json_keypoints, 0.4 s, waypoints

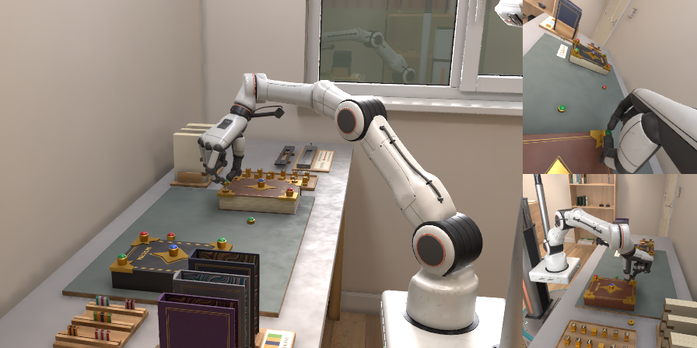R 626 -332 889, 3 4 -100, 57 82 5, 4, tips 24 47 155, 26 81 157, 10 64 89, -15 61 79, -32 59 72. Base. Camera 297 1259 1423, 13 -95 -30, -99 -14 1
{"arm": {"points": [622.3, -336.6, 1009.0, 619.6, -341.8, 888.5, 633.2, -322.1, 889.7], "thumb": [24.2, 47.3, 155.2], "index": [26.4, 81.0, 157.3], "middle": [9.6, 64.1, 88.6], "ring": [-14.7, 61.5, 78.9], "little": [-31.6, 59.3, 72.1]}, "base": [0.0, 0.0, 0.000]}

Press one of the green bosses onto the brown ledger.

{"arm": {"points": [620.1, -338.6, 1005.8, 618.6, -342.1, 885.4, 629.9, -325.6, 886.4], "thumb": [26.0, 63.2, 147.7], "index": [28.9, 65.3, 148.3], "middle": [9.6, 64.1, 89.0], "ring": [-14.9, 61.8, 78.5], "little": [-31.2, 59.0, 72.2]}, "base": [0.0, 0.1, 0.000]}
